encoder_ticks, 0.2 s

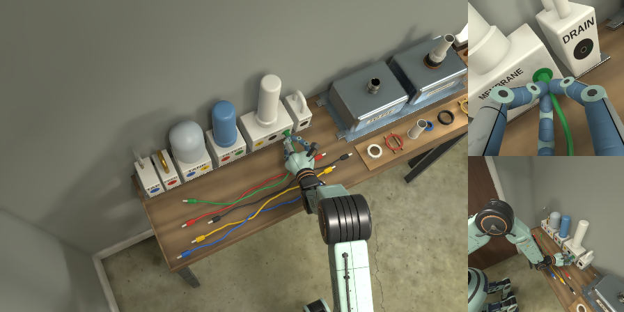R joints 19 45 110 -10 -55 154, 623 -206 63, 92 -20 -34, -39 -45 -80, 3, tips 0 -6 144, 10 6 145, -10 6 145. Torso joints 235. Base. Camera 174 210 1414, 33 -15 -93, -44 -90 -1
2269,2560,3299,1939,1426,3806,3,0,-6,144,10,6,145,-10,6,145,235,0,0,2048

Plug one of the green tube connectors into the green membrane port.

2272,2564,3297,1933,1413,3807,0,0,-6,144,3,2,143,-3,1,143,235,1,0,2048
